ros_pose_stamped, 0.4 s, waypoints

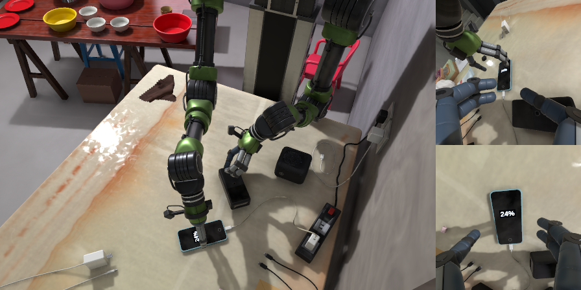R 688 26 861, -3 2 -100, -75 -66 1, 96, tips 0 -57 145, 12 56 147, -12 56 147. L 519 43 934, 76 -30 -58, -64 -50 -59, 35, tips 0 26 129, 12 -25 131, -12 -25 130. Base. Camera 1028 233 1752, -57 -25 -78, -41 91 1
right_pose: {position: {x: 0.6883, y: 0.0257, z: 0.8612}, orientation: {x: -0.910, y: 0.414, z: 0.015, w: 0.003}}
right_gripper: {position: 0.0959}
right_thumb: {thumb_x: 0.0000, thumb_y: -0.0572, thumb_z: 0.1452}
right_index: {index_x: 0.0115, index_y: 0.0558, index_z: 0.1466}
right_middle: {middle_x: -0.0115, middle_y: 0.0558, middle_z: 0.1468}
left_pose: {position: {x: 0.5194, y: 0.0426, z: 0.9335}, orientation: {x: -0.738, y: 0.493, z: -0.450, w: 0.097}}
left_gripper: {position: 0.0346}
left_thumb: {thumb_x: 0.0000, thumb_y: 0.0263, thumb_z: 0.1293}
left_index: {index_x: 0.0115, index_y: -0.0253, index_z: 0.1307}
left_middle: {middle_x: -0.0115, middle_y: -0.0254, middle_z: 0.1303}
base: {forward: 0.0000, left: 0.0000, turn_left: 0.000}

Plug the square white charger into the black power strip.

right_pose: {position: {x: 0.6889, y: 0.0255, z: 0.8756}, orientation: {x: -0.911, y: 0.412, z: 0.017, w: 0.004}}
right_gripper: {position: 0.0964}
right_thumb: {thumb_x: 0.0000, thumb_y: -0.0575, thumb_z: 0.1451}
right_index: {index_x: 0.0115, index_y: 0.0564, index_z: 0.1464}
right_middle: {middle_x: -0.0115, middle_y: 0.0562, middle_z: 0.1468}
left_pose: {position: {x: 0.5196, y: 0.0421, z: 0.9339}, orientation: {x: -0.736, y: 0.493, z: -0.454, w: 0.097}}
left_gripper: {position: 0.0350}
left_thumb: {thumb_x: 0.0000, thumb_y: 0.0262, thumb_z: 0.1295}
left_index: {index_x: 0.0115, index_y: -0.0257, index_z: 0.1306}
left_middle: {middle_x: -0.0115, middle_y: -0.0259, middle_z: 0.1304}
base: {forward: 0.0000, left: 0.0000, turn_left: -0.001}
